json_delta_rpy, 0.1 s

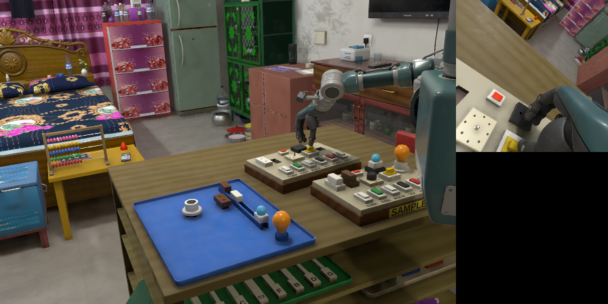R 389 -590 88, 0 1 -100, 71 -70 -1, 28, tips 16 25 125, 24 68 125, 6 69 125, -10 41 65, -22 39 60. Base. Camera 189 749 528, 32 -89 -33, -95 -32 -6

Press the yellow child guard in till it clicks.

{"arm": {"position": {"x": -0.2, "y": -0.2, "z": 1.0}, "grip": 0.29, "thumb": {"thumb_x": -1.0, "thumb_y": 3.1, "thumb_z": -0.9}, "middle": {"middle_x": 0.0, "middle_y": -1.1, "middle_z": 0.0}}}
